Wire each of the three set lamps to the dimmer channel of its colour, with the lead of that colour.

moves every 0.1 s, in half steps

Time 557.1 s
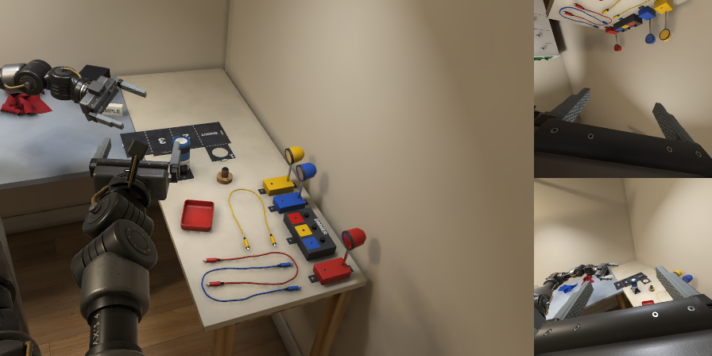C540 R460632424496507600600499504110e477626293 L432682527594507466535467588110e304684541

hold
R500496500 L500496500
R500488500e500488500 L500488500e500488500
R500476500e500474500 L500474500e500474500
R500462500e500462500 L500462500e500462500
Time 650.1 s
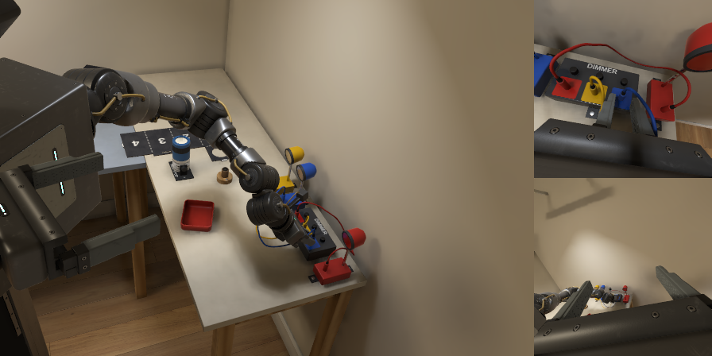C540 R473588344576507564564499423110e380582250 L559741478565571527538501407027e479676519

L495450442510500490500
L517454425513500489500
L536462416512500491500
L544464408508500492500
L543462400
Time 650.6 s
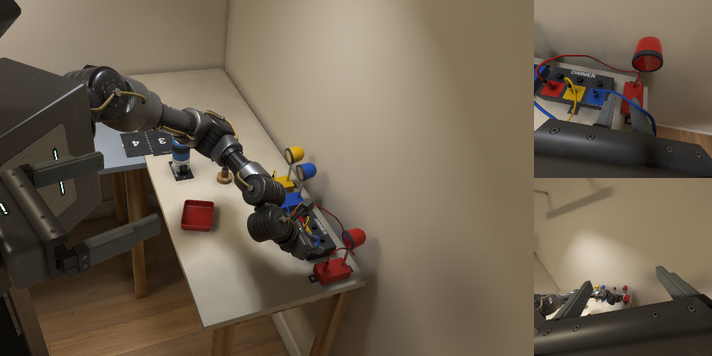C540 R473588345576507564564499423110e380582250 L564732462570563535539507408026e487683506

L535452385
R491500484e467448531 L530438359494506498540
R491502472e500500500 L493490486502500498500e500498504 B500500500
Re515522487 L486492493504504496500 B500500498
R489510439 L487490479
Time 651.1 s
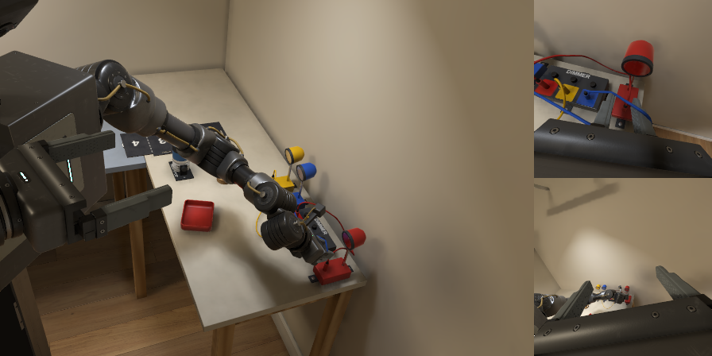C540 R475586352576509565565497424110e379585249 L567733462565566539545508411031e487691496

hold
L496474456502508494483
L499474468
R502498510 L503478474
R509500516
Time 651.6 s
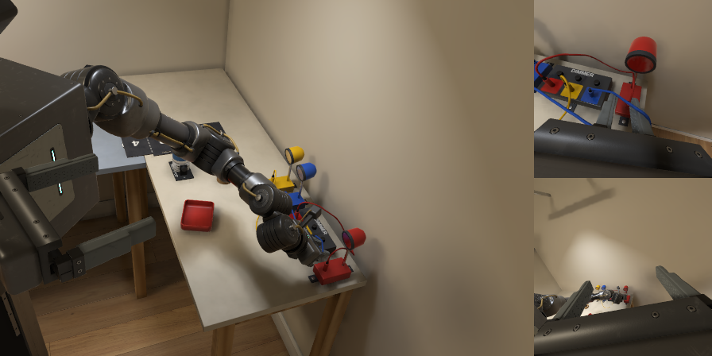C540 R472588344576507565565499424110e380583249 L565732460565564541545511412026e487689499

L507488478500508496500
L499484474
R491502478 L495482476
L497484478
L501488482
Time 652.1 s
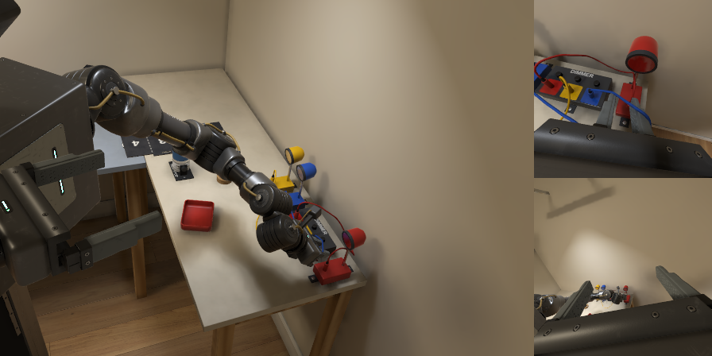C540 R473588345576507565565498424110e381582250 L565733461566564541545511411026e487688500

hold
L501488480
L499488482
hold
hold
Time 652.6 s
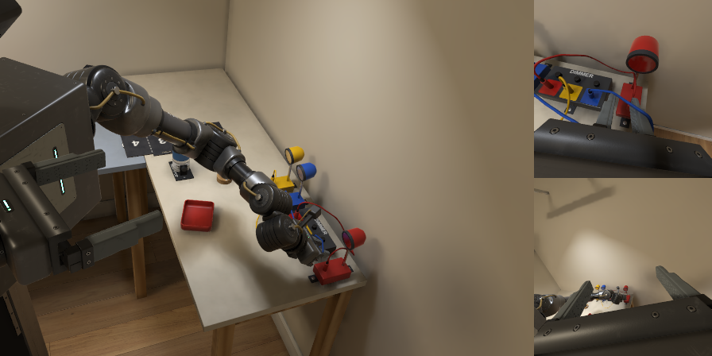C540 R473588345576507565565498424110e381582250 L566733461566563540544511411026e487687501

L501488482
hold
hold
hold
hold
